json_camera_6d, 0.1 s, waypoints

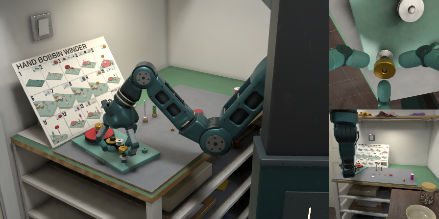R -120 122 1223, 2 92 40, 99 -6 8, 41, tips 0 -29 136, 25 14 136, -25 15 136. Base. Camera 664, -2 -91 -40
{"arm": {"position": [-0.120, 0.122, 1.223], "rotation": [-0.102, -0.398, 0.912, 0.995, -0.060, 0.085], "gripper": 0.041, "thumb": [0.000, -0.029, 0.136], "index": [0.025, 0.014, 0.136], "middle": [-0.025, 0.015, 0.136]}, "base": [0.000, 0.000, 0.000]}

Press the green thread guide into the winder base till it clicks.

{"arm": {"position": [-0.120, 0.105, 1.215], "rotation": [-0.102, -0.398, 0.912, 0.995, -0.060, 0.085], "gripper": 0.041, "thumb": [0.000, -0.029, 0.136], "index": [0.025, 0.015, 0.136], "middle": [-0.026, 0.015, 0.136]}, "base": [0.000, 0.000, 0.000]}
